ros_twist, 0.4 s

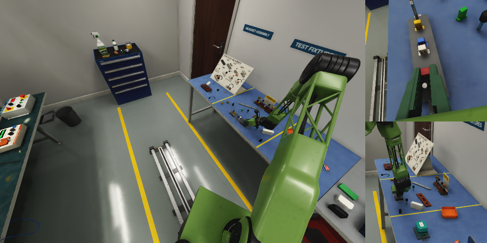R 925 62 34, 42 60 -68, 82 -58 0, 14. Base. Camera 9 230 892, 58 29 -76, 45 -89 0

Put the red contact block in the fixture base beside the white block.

twist: {linear: {x: -0.002, y: -0.002, z: -0.022}, angular: {x: 0.00, y: 0.00, z: 0.00}}
gripper: {position: 0.000}
cmd_vel: {linear: {x: 0.000, y: 0.000}, angular: {z: 0.000}}
